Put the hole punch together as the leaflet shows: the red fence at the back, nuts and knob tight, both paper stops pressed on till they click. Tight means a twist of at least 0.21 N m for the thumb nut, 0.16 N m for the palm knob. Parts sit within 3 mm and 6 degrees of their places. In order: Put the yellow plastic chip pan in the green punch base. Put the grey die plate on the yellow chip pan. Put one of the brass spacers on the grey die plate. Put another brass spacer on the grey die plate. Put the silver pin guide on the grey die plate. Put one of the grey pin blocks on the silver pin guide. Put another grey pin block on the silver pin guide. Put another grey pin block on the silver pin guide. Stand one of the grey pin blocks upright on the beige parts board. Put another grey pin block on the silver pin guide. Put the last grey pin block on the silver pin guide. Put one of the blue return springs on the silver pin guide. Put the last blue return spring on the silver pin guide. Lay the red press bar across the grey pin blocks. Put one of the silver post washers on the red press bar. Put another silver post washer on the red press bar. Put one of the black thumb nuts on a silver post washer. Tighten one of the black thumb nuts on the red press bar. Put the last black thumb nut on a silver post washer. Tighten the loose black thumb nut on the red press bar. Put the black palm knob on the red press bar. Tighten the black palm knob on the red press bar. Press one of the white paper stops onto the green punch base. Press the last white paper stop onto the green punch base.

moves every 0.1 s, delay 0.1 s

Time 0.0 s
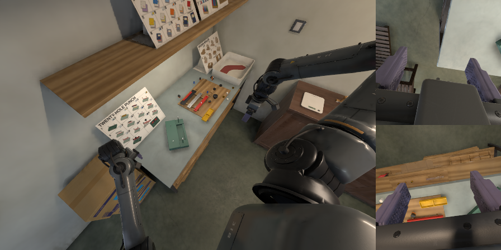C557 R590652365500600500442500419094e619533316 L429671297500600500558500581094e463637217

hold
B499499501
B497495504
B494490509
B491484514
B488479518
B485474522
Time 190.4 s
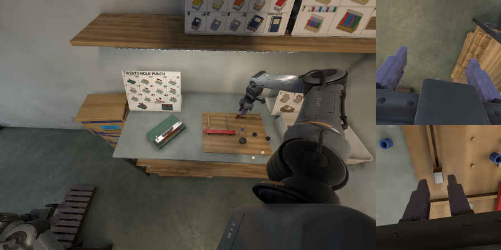C557 R600689394500600499499499400030e611575337 L366670239500600500501500600094e440637193

R500520500
R500514500
R500510500
hold
R500501500
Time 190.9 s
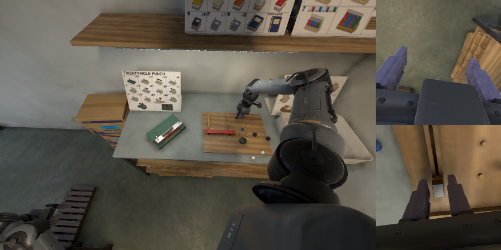C557 R600698394500600499500499400030e607577340 L366670239500600500501500600094e440637193

hold
R500500500500500500470
hold
hold
hold
hold
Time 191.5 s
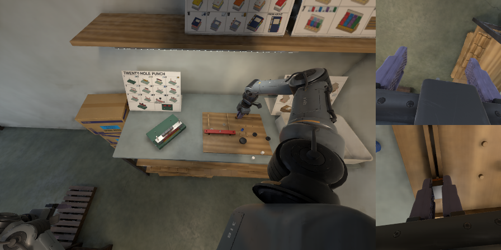C557 R600698394500600500500500400015e607577340 L366670239500600500501500600094e440637193

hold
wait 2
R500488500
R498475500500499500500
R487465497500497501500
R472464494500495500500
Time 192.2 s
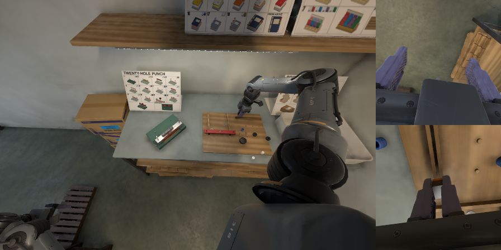C557 R597689394499600500502500400015e613574336 L366670239500600500501500600094e440637193

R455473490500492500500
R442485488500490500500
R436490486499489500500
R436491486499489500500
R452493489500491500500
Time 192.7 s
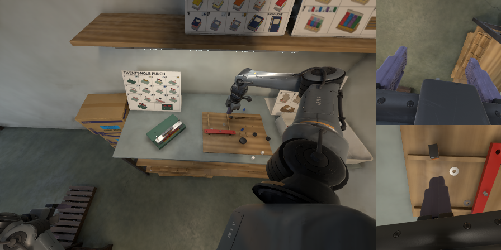C557 R567679388500600500520500402000e609574339 L366670239500600500501500600094e440637193

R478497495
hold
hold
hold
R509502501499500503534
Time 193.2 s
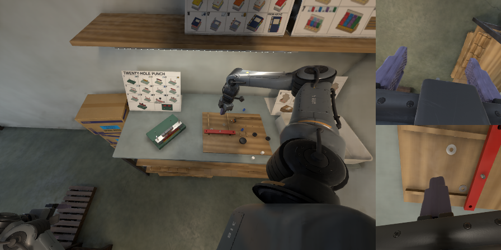C557 R562678386500600500524500403000e607574340 L366670239500600500501500600094e440637193

R520504501499501507500
R534506502497502513500
R544508503496502517500
R549509503496502518500
R548509503496502518500
